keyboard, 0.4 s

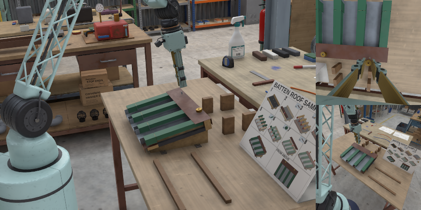R 74 637 1802, 15 99 -3, -19 6 98, 23. Base. Camera 816, -2 38 92, 100 6 0

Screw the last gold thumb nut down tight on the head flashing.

> a3 q10 x9
